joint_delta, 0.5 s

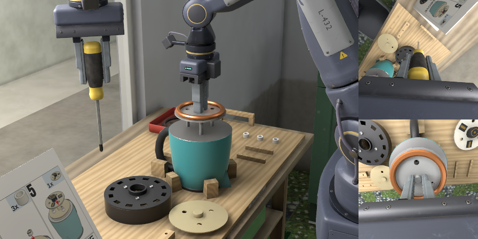R joints -51 50 -38 85 11 61 17, 487 -10 209, 0 1 -100, -2 -100 -1, 15. L joints -23 31 -46 61 3 90 107, 518 336 379, -1 0 -100, 82 57 -1, 29. Torso joints 579. Base. Camera -36 1041 652, 45 -81 -38, -88 -48 -2

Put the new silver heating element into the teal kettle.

R506509505508503483498494 L500500500500500500500471 B500500500
